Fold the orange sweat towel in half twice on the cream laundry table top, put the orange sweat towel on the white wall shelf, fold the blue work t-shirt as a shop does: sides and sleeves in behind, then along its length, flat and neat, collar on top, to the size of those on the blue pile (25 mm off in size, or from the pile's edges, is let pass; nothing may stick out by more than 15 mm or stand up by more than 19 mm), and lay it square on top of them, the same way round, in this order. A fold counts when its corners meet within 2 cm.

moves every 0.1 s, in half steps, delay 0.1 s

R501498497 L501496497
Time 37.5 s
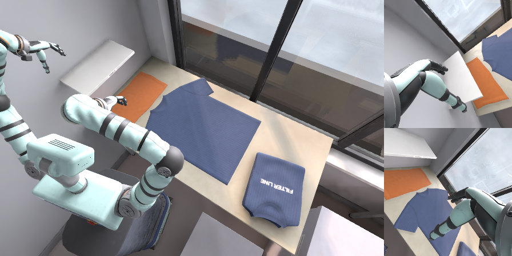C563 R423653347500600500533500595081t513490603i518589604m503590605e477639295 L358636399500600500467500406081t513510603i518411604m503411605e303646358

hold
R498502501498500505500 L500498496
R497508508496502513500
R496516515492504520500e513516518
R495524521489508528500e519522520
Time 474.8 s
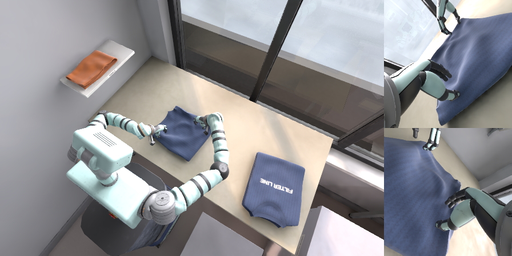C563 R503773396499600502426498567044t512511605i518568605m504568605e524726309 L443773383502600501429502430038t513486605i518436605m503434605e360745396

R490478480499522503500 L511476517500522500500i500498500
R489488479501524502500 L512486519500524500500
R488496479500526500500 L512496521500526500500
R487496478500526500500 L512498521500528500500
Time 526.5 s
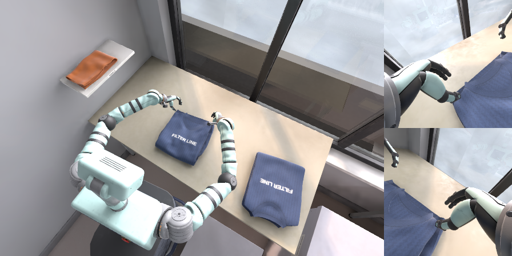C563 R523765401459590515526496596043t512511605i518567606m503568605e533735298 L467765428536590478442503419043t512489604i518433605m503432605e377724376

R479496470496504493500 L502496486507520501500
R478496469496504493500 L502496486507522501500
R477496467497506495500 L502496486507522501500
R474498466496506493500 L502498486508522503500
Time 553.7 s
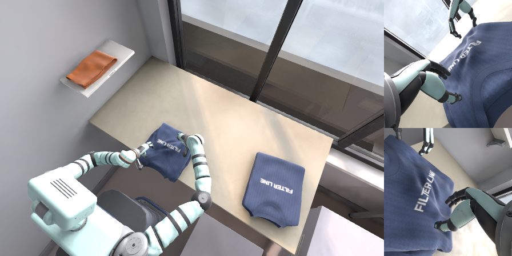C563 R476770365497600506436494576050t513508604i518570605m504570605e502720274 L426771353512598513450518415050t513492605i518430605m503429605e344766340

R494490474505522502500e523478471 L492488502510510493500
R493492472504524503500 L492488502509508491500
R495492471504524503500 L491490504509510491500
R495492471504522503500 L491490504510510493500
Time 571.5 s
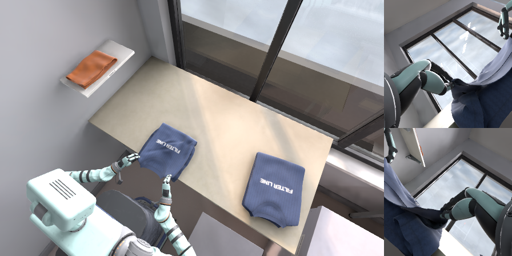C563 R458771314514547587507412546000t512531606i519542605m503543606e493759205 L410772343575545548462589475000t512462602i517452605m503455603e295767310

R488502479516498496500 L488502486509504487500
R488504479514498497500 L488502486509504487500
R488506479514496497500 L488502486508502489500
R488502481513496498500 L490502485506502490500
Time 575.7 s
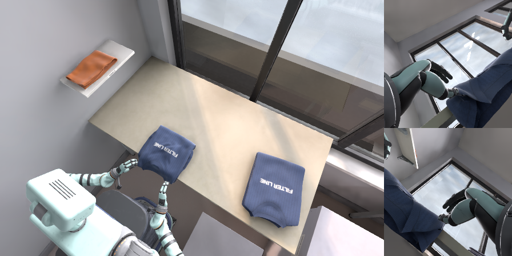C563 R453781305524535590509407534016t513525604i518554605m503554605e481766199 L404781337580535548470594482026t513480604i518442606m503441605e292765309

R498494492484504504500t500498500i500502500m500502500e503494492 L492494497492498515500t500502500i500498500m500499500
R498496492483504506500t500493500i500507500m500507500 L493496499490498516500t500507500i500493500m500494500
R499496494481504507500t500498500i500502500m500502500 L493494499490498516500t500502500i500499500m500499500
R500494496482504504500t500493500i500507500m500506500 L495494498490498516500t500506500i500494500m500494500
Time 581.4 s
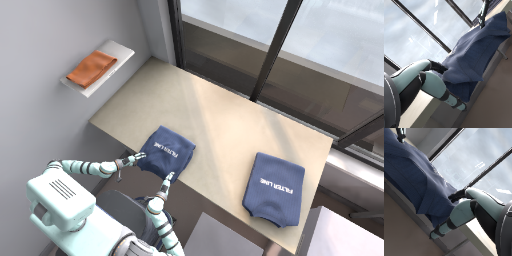C563 R457789312521586546535450579081t512490603i518589604m504589605e476773209 L408788344542586528428550452081t513509604i518412604m503411605e298761327

Ri500498501m500497500 L502502499i500505502
R501500502 L504502503i500506502
R504502504m500497501 L503500505i500507502
R505502506i500498501 L504500507
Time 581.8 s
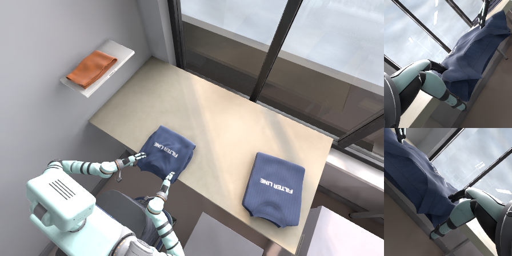C563 R457789313521586546535449579081t512490603i518589604m504589604e476773209 L408788344542586528428550452081t513509604i518414605m503411605e299761327

R506502508 L507502510i499506501m500501500
R508502512 L508502512
R508502512 L507502514
R508502512 L508502516i499504501
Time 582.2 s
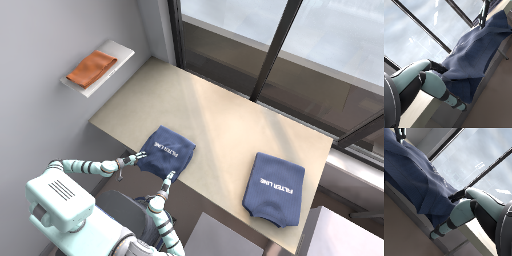C563 R458789314521586547535449579081t512490603i518588605m504588605e476773210 L409788346542586528428551452081t513510604i518417606m504412605e300761328

R509502513 L510502515i499505501
R509502513 L509502513
R508502512 L509502513i499506501
R507504510m499499501 L507502514
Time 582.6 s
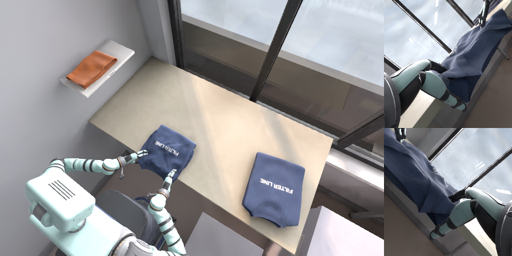C563 R460789317521586547535449579081t512490603i518588605m504588605e477774213 L411788349543586528428551452081t513509604i517418606m504412605e301761330

R507504510 L506502513
R506502508 L505502511i500506501m500499501
R505502506 L504502509
hold
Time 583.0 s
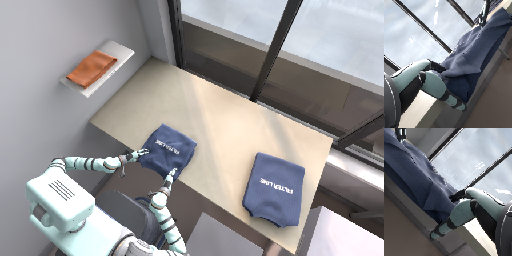C563 R461790319521586547535449579081t512490603i518589604m503589605e478774214 L412788351543586528428551452081t513510604i517418606m504412605e303761331

Rm500498501 Li499506501
hold
Li499506501m499500499
Rm500497501
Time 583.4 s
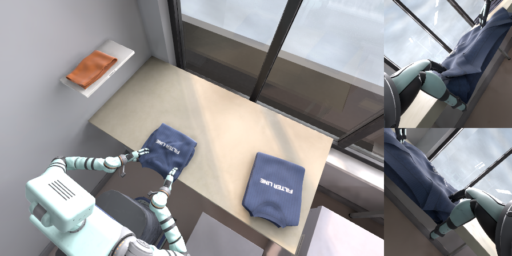C563 R461790319521586547535449579081t512490603i518589604m503589605e478774214 L412788351543586528428551452081t513510604i517419606m504411606e303761332

Li500507501
Lm501500500
Ri500497501 Lm501500500
Rm500498500
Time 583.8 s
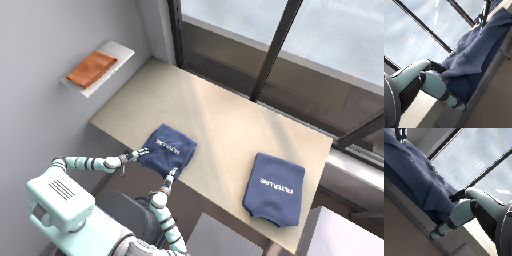C563 R461790319521586547535449579081t512490603i518589604m503589606e478774214 L412788351543586528428551452081t513510604i518420606m503411605e303761332

L501504502i499507501
hold
hold
hold
hold
Rm501497500
hold
hold
Rm500498501
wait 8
Rm500497501
Ri500498500
Li500507501
hold
hold
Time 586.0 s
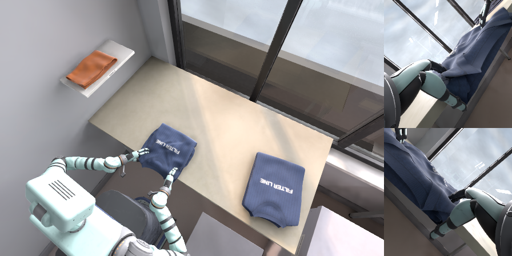C563 R461790319521586547535449579081t512490603i518588604m504589605e478774214 L413788351543586528428551452081t513510604i517420606m504411605e303761332

Ri500497501
Ri500495501
Ri500494502
Ri500493502
Ri500491502
Ri500490502
Ri500490502m499498501
Ri500489502 Li499507501
Ri500488502m500499500
Ri500488503m500499500
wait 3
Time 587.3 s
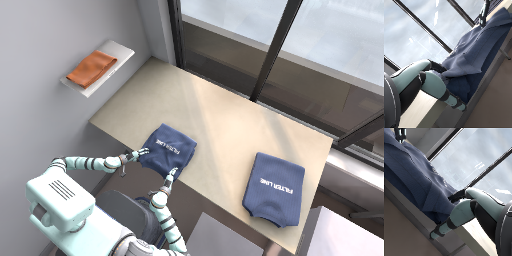C563 R461789319521586547535448578081t512490603i518585605m503588605e478774215 L413788351543586528428551452081t513510604i517420606m504411605e303761332

R502506499m499500500
Ri499489502m499500500
Rm500500501
Rm501500500
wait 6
Re516492510
Rm499500500e549474527
R500506500e570456541
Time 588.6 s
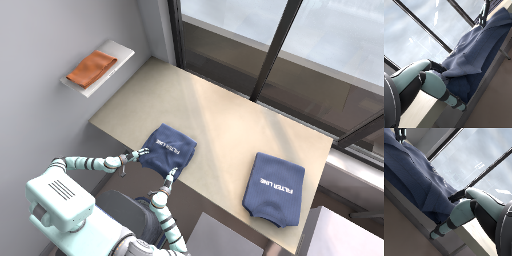C563 R461789319521586547535448578081t512490603i518585606m504589605e479773215 L413788351543586528428551452081t513510604i517420606m504411605e303761332

Re571448549
Re567444554
Re560442557
R502504499m501500500e543454546 Li500507501
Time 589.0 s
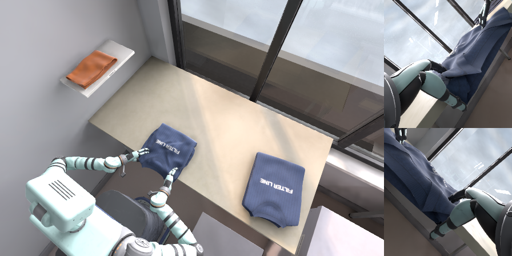C563 R461789320521585548535448578081t512490603i517585606m503589605e497759228 L413788351543586528428551452081t513510604i517420606m504411605e303761332

Ri501489502e521478523
hold
Ri500489502
hold
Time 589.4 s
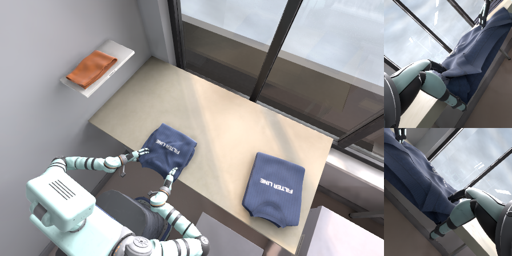C563 R461789319521586547535448578081t512490603i518584606m504589605e500757231 L413788351543586528428551452081t513510604i518420606m504411605e303761332

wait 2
R501496497 L502494504
R501488497 L502486504
R499486498 L500484500
R498486496i499494501 L498486496m500501500
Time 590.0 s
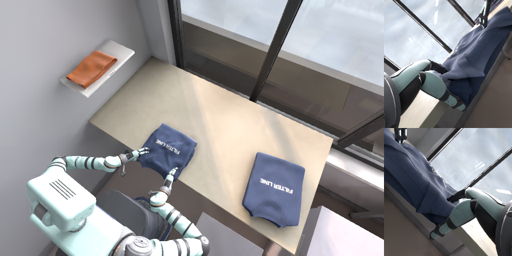C563 R461788319521586547535449579081t512490603i518580607m504589605e500756231 L413787352542586528428551452080t513510604i518423607m504411605e303761333

R496488493 L496490496i499502500
R496492493502502499500i500499500 L493492495501502497500i499500500
R496496491507504496500i500501499 L490496489504506491500i500499500
R494498487513506494500i500503499 L487498487509508487500i500494500
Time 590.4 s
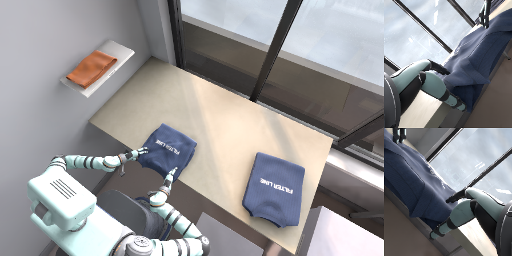C563 R461786319521586547535449578079t512490603i517575607m504589605e500756230 L412785351543586528428551453078t513509604i517426607m504412605e302760333

R492500484520508490500i500510498e482520487 L484498486511512481500i501489498m500499500
R494500483523510488500i500511498e478522487 L480500483513516476500i501489498
R495500485523510488500i500509498e476524487 L480502483514516475500
R493502486522510487500e475524490 L484504486513514476500
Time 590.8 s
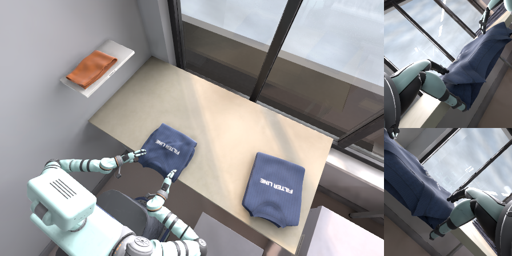C563 R460786316530577556536437569081t512490603i517584605m504589605e496761227 L409785348557577529432564463081t513510604i517417606m504411605e295760325

R494504487521508488500 L488506490510510479500i500497499
R494506492519504488500 L493508495509508482500
R495508494517504489500 L496510496509506482500
R496508496515504490500 L496512496509504482500
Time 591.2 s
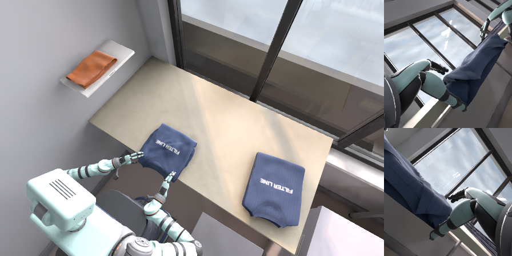C563 R459786314540564566533423555081t512490603i517589604m504589605e491765225 L407786346570564530441576475081t513509604i518414605m504411605e293767306

R498508496515504490500 L496512497507504483500
R498510496515504490500 L499510498505504484500e555530426
R496510497513504491500 L499508498504504485500
R497508499513504494500 L499506498504504485500
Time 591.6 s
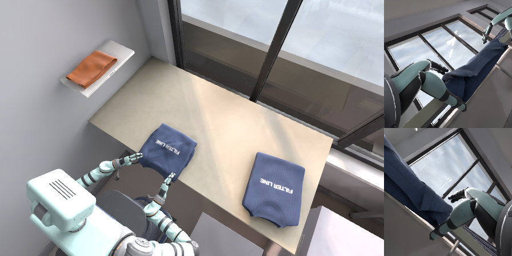C563 R459788314546553571528415545081t512490603i517589604m504589605e487768225 L407788346579553531450585482081t513509604i518413605m504411605e304776285

R498504501511504495500 L502504499504506487500
R501500502508504494500 L506500499504506489500
R504498504506504495500 L512498501503506492500
R508496507506504495500 L517496503503508492500
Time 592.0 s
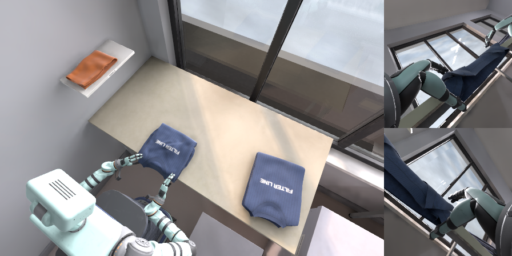C563 R459790314551544574525410537081t512490603i517589604m504589605e484771225 L407789346585544529458590486081t513509604i518413605m504411605e310779281

R509496509506504495500 L520496504503508492500
R510498511507504496500 L523498502501508493500
R511498513505504497500e499502516 L523498502501508493500
R508496512504502496500 L519496502502506495500
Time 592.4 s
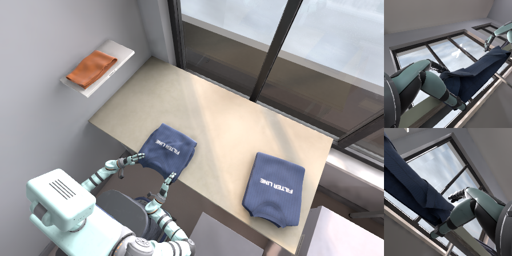C563 R461790316555539574523408531081t512490603i517589604m504589605e483772227 L412789347589538524463592490081t513509604i518413605m504411605e315781285

R505498506503502496500 L513496500501504497500
R503496501t500502501i500498501m500498500 L508498498t500499500i500499500m500502500
R499492498 L502494499
R499490498t500504501i500496501m500497500 L499490498t500496501i500502500m500503500
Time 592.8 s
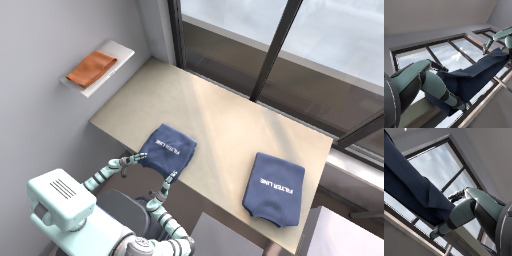C563 R462789318557536574522407529081t512491604i517588604m504588605e483772229 L416789347591536521465593492081t513509604i518413605m504411605e318782287

R498488496t500502501i500498501m500499501 L498486496t500494502i500502501
R496484496t500507502i500496501m500498501 L496484496t500489502i500505502m500503501
R496482496t500503500i501499499m500495500 L496482496t500497500i500504500m500505500
R498482496t500503499i501500499m500496499 L496482496t500498500m500502500
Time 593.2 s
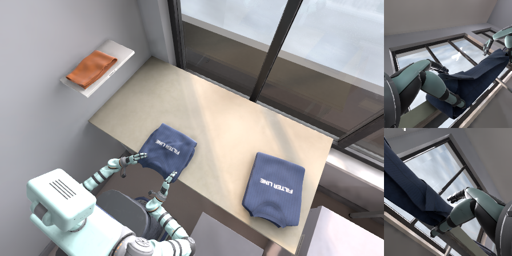C563 R462787318557536574522407529077t512495605i517582606m504586606e483771228 L415787347591536521465593492075t513503605i518415606m504415605e316781288

R498484496t500501499m500496499 L496484496t500503499i500496499m500501500
R497486495t500503499i500500498m500495500 L497486495t500498499i500499498m500505500
R497488495498500501500t500502500i500503499m500499500 L498488496501500502500i500503498
R496488497497500504500t500507500i500502499m500498500 L498488496499500503500t499496500i500506499m500505500
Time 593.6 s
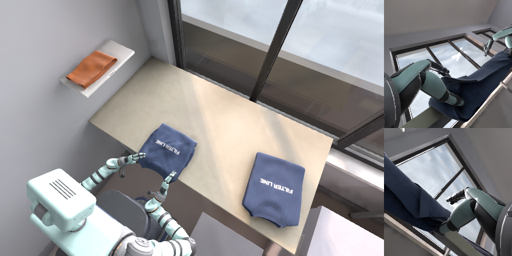C563 R462784317557536574522407529068t513499604i518580607m504580605e484771228 L415784346591536521465593491070t513501605i517418606m504418605e315781287

R496486497497500504500t500503500i500501499m500496500 L498486496500502504500m500504500
R498488496496500502500t500504500i500495499m500495500 L496486496500500504500t500495500m500502500
R498488496495500503500i500501499m500499500 L496488496498500505500t500490500i500504500m500503500
R498488496496500504500t500509500i500498500m500498500 L497488495498500505500t500500499i501500500m499500500
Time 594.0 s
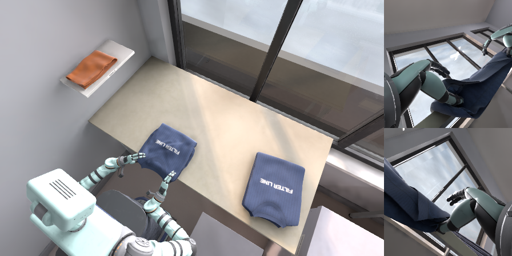C563 R461782317556540573524408532061t513504604i518579606m504576605e485770227 L414782345590539521462592491060t513497605i517424605m504424605e312780289

Rt500501500i500496500 L500492496500500504500t500495500i500505500m500504500
R499496498t500504500 Lt500503500i500501500m500501500
Rt500497500i500496500
Li500498500
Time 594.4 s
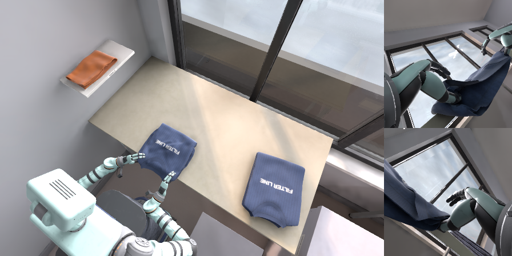C563 R461781316555542572526409534055t513506604i518574605m504574605e485770227 L414781345588542521459591491055t513495605i518427605m504426605e309779291

Ri500499500 Lt500501500i500499500
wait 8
L495498498499500498500t500501500i500499500
L492500497501498497500t500503500i500497500m500497500
L491502496501496497500
L490502494500496496500
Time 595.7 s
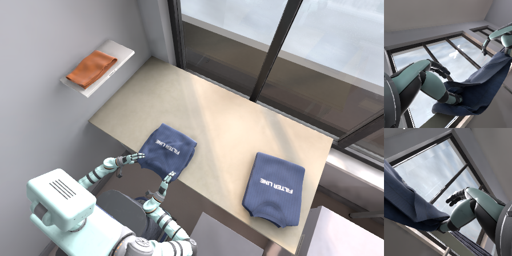C563 R461781316555542572526409534056t513505604i518573605m504574605e485770227 L413781345589541521460591490058t513496605i518426605m504426605e309779289

L489502492502496495500t500503500i500497500m500497500
L489502492502496495500t500503500i500497500
L487504491502494495500t500504500i500496500m500496500
L486504489502494495500
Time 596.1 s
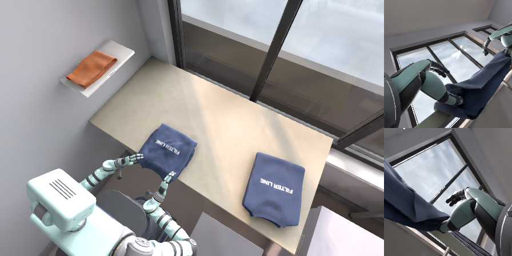C563 R461781316555542572526409534056t513505604i518573605m504574605e485770227 L411782344589538524464593490065t512499605i518422606m503422605e311779284

L484504486503492492500t500505500i500496500m500495500
L481506485502490490500t500503500m500497500
L484510486503492492500t500505500i500495500m500495500
L487512488504492491500t500503500i500497500m500497500e510498475
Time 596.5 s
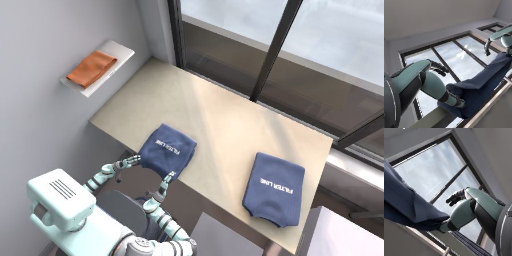C563 R461781316555542572526409534056t513505604i518573605m504574605e485770227 L407783341590532530470595489075t512504605i518417605m503417605e313779274

L490512494503490492500t500503499i500497499m500496500e510500484
L494514496503492492500e512500487
L498514496504494494500t500503499i500498499m500497500e514502493
L501516497502492495500e513502496
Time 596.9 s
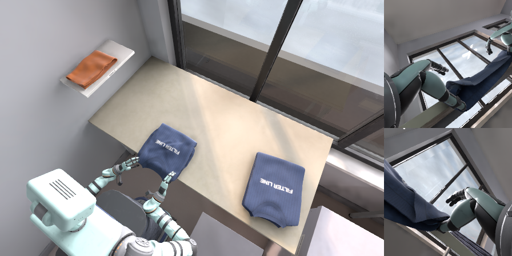C563 R461781316555542572526409534056t513505604i518573605m504574605e485770227 L405786340589526537476597490081t512508604i518415606m503413605e316779270

L503520496502494495500m500498500e514504497
L503520496502494495500i500495499e514504502
L502512499e508504503
L500502500502500499500
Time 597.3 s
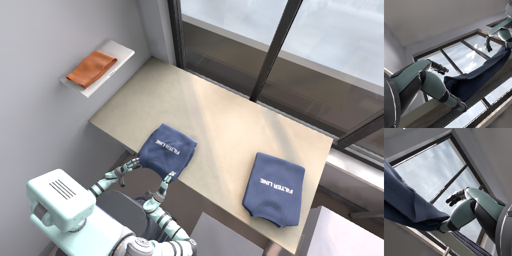C563 R461781316555542572526409534056t513505604i518573605m504574605e485770227 L406791339588521542481598491081t512510603i518414605m503410605e319779269

hold
L499496498
hold
hold
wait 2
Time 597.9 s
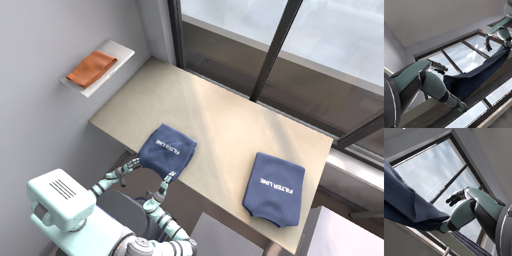C563 R461781316555542572526409534056t513505604i518573605m504574605e485770227 L406791340588520542482598491081t512510603i518411604m503410605e319780270

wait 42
L499500498502498495500
L498502501504498491500i500501501m500501500e509504509
L501504502504500491500i500500501m500500499
L504504503503500492500m500500499e505504520
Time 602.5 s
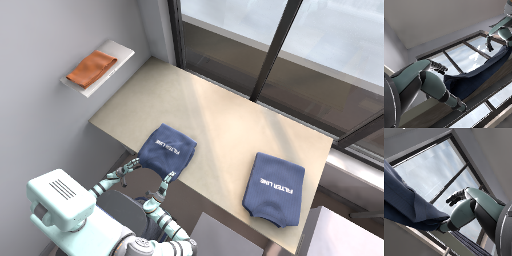C563 R461781316555542572526409534056t513505604i518573605m504574605e485770227 L406792340589516543486599493081t512510603i518411604m503411605e320780270

L506500508502500495500m500499500
L510498511i500499500e503506523
L513498513502500499500e502506526
L516498519e507506528
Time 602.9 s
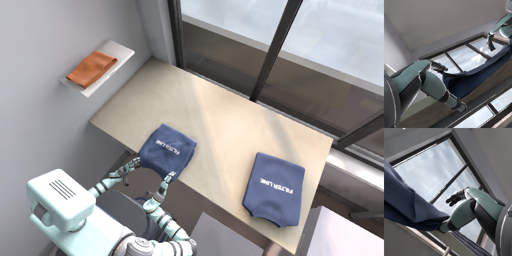C563 R461781316555542572526409534056t513505604i518573605m504574605e485770227 L408793342589512543489599495081t512510603i518410604m503410605e321781275

L516498519e509506527
L515498517499500498500e508506525
L513496513e505504524
L509496509m500501500e501502520
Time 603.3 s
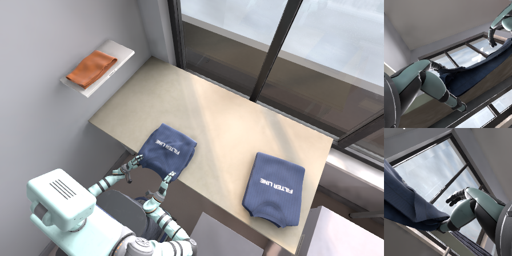C563 R461781316555542572526409534056t513505604i518573605m504574605e485770227 L412793346590511543491599495081t512510603i518411604m503410605e323783281

L504494504501500502500e496500513
L501494502t501499500i500502500m500502500e491498509
L500488500499500503500e487498509
L501484497497502504500t500498501i500502501m500503500e482496509
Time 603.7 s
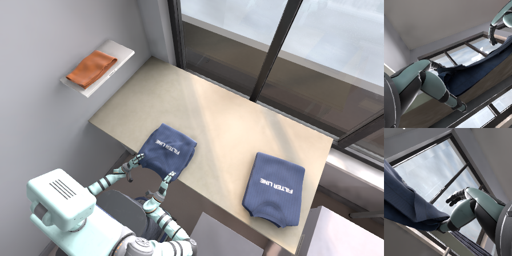C563 R461781316555542572526409534056t513505604i518573605m504574605e485770227 L413792347589512543489599495081t513510603i518413605m503411605e322783284

L501482497496504506500e483496506
L499480498496504506500t500497501i500503501m500503500
L499482498498504505500
L501484497498504505500t500496500m500503500
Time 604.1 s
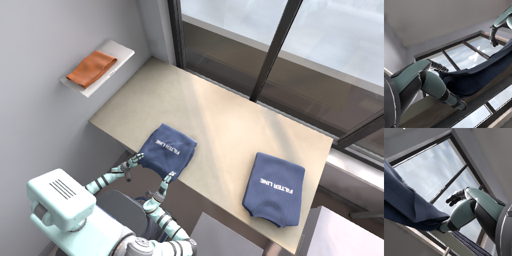C563 R461781316555542572526409534056t513505604i518573605m504574605e485770227 L413788347590517541485599493080t513507604i518415605m503414605e318782285

L501484497497506508500t500496501i500501500m500502500
L499486494497506508500t500492501i500504501m500503500
L496486493496508506500t500498500i500503500m500503500
L496486493497508508500t500497500i500502500m500502500
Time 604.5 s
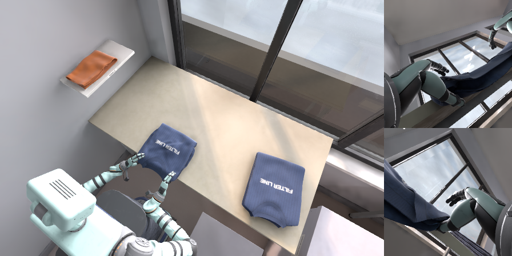C563 R461781316555542572526409534056t513505604i518573605m504574605e485770227 L414786346590523536479597491071t513501605i518418606m503417605e314781287

L496486493497508508500t500501499i500499499m500502500
L496486491497508508500t500498499i500503499m500504500
L496486493499508507500
L496486493499508507500t500495500i500502500
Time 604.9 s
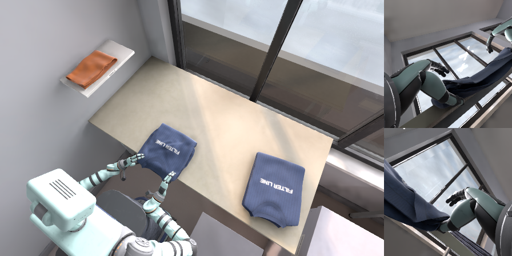C563 R461781316555542572526409534056t513505604i518573605m504574605e485770227 L413784345591530530472596490066t513500604i518421605m503421605e309779291

L498486492497506508500t499498500i500502500m500502500
L496486493497506508500t499498500i500503500m500503500
L496486493499506507500t500495500i500504500m500502500
L496488493499506507500t500498500m500502500
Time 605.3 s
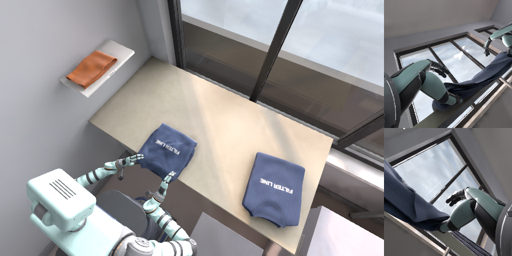C563 R461781316555542572526409534056t513505604i518573605m504574605e485770227 L412781343590536525466593490060t513497604i518424605m504424605e304776295

L496488493497506508500t500496500i500503500
L496488493497506508500t500501500i500501500m500502500
L497490495t500501500
Lt500501500
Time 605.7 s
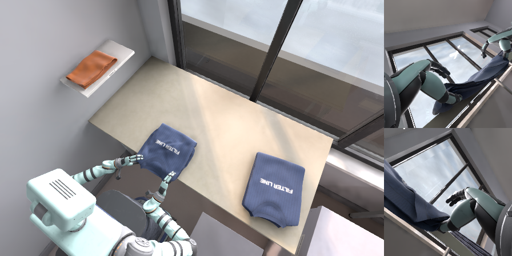C563 R461781316555542572526409534056t513505604i518573605m504574605e485770227 L412780342589541521460591490055t513494604i518427605m504426605e300773300

hold
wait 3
R502490499495504503500i500499500m500499500 L503490501496504504500t500499500m500501500
R504484503487508506500t500501500i500499500m499500500 L504482503490510507500t500498500i500501500
R503482505487508509500t500505500i500497500m500498500e496502511 L502482504488510508500t500499500
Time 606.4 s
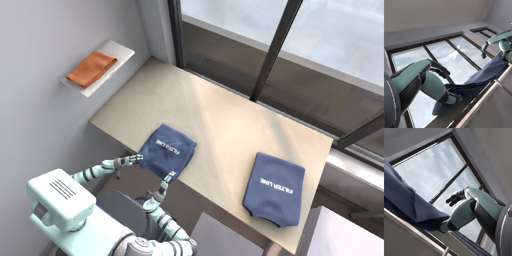C563 R461780316555544571527410535056t513505604i518573605m504574605e485770227 L412779342589543519459590490056t513495604i518427605m504427605e299772302

R502482504487508509500t500501500i500499500m499500500 L503482505487510509500t500498500
R502482504486508507500m500498500 L504482504487510509500t500499500m500501500
R503482505486508507500t500499500 L503482505487510509500i500501500m500500501
R503482505487506509500 L503482505486508512500m500501500
